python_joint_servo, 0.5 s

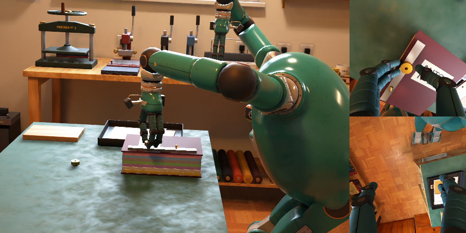R joints 136 89 -54 125 136 -112 -10, 308 -226 281, 0 0 -100, 0 100 0, 126, tips 0 -75 146, 12 74 147, -12 74 147. L joints 93 105 -56 117 106 -90 169, 427 376 101, 1 0 -100, 65 -76 1, 31, tips 0 25 145, 12 -24 146, -12 -24 146. Torso joints 367. Base. Camera 79 1731 538, 19 -95 -25, -98 -21 5
right.servo_j([2.378, 1.549, -0.943, 2.181, 2.382, -1.952, -0.172])
right.gripper.move(0.126)
right.move_thumb(0.000, -0.075, 0.146)
right.move_index(0.012, 0.074, 0.147)
right.move_middle(-0.012, 0.074, 0.147)
left.servo_j([1.631, 1.838, -0.970, 2.045, 1.848, -1.571, 2.951])
left.gripper.move(0.031)
left.move_thumb(0.000, 0.025, 0.145)
left.move_index(0.012, -0.024, 0.146)
left.move_middle(-0.012, -0.024, 0.146)
torso.move(0.367)
base.move(0.000, 0.000, 0.000)

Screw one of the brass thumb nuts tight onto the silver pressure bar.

left.servo_j([1.619, 1.839, -0.967, 2.046, 1.846, -1.563, 2.819])
left.gripper.move(0.021)
left.move_thumb(0.000, 0.018, 0.145)
left.move_index(0.012, -0.018, 0.146)
left.move_middle(-0.012, -0.018, 0.146)
